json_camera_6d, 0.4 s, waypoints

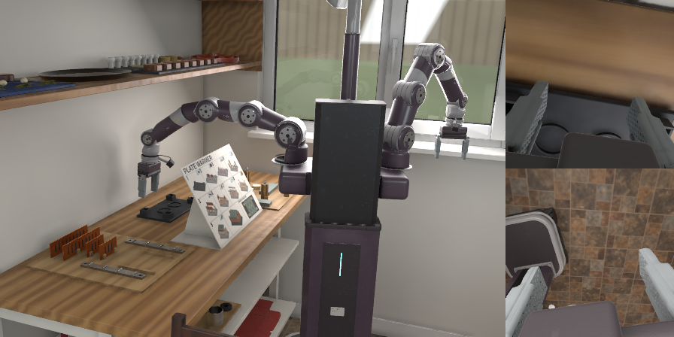R 796 -52 2123, -2 97 26, 99 5 -9, 94. L -421 92 2125, -10 96 28, 37 -22 90, 80. Base. Camera 717, 2 -97 -26
{"right": {"position": [0.796, -0.052, 2.123], "rotation": [0.099, -0.254, 0.962, 0.995, 0.045, -0.090], "gripper": 0.094}, "left": {"position": [-0.421, 0.092, 2.125], "rotation": [-0.924, -0.193, 0.330, 0.368, -0.222, 0.903], "gripper": 0.080}, "base": [0.000, 0.000, 0.000]}

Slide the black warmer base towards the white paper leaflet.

{"right": {"position": [0.796, -0.052, 2.123], "rotation": [0.099, -0.254, 0.962, 0.995, 0.045, -0.090], "gripper": 0.094}, "left": {"position": [-0.420, 0.120, 2.135], "rotation": [-0.923, -0.178, 0.342, 0.377, -0.230, 0.897], "gripper": 0.080}, "base": [0.000, 0.000, 0.000]}
